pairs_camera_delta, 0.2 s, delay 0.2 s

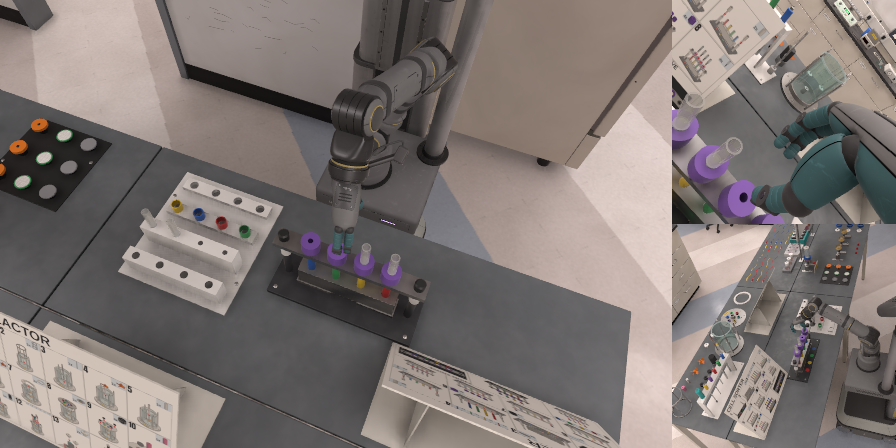R 20 18 824, 1 48 88, -24 85 -46, 40, tips 13 14 104, 20 67 105, 5 66 105. Base. Camera 990, 2 -50 -86

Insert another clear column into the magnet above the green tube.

position x=-112 y=-21 z=+29 rotation rx=-0.6 ry=+3.7 rz=+7.8 grip=+1 thumb thumb_x=+0 thumb_y=-1 thumb_z=+0 index index_x=+0 index_y=-1 index_z=+0 middle middle_x=+1 middle_y=-1 middle_z=+0 | base forward=+0 left=+0 turn_left=+0.0
